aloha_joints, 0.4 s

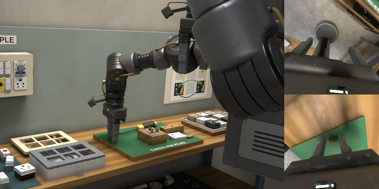R joints 88 0 -136 30 -61 38 69, 695 -216 896, 0 0 -100, 88 -47 0, 40. L joints 147 -4 -101 114 -47 44 -140, 313 -48 1228, 0 0 -100, 0 -100 0, 110. Torso joints 785. Camera -69 762 1344, 54 -81 -22, -82 -56 7
[2.564, -0.070, -1.760, 1.985, -0.826, 0.776, -2.442, 1.00, 1.540, 0.004, -2.378, 0.518, -1.057, 0.658, 1.199, 0.36, 0.785]

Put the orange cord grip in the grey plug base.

[2.564, -0.070, -1.760, 1.985, -0.826, 0.776, -2.443, 1.00, 1.530, -0.003, -2.392, 0.501, -1.047, 0.671, 1.202, 0.20, 0.785]
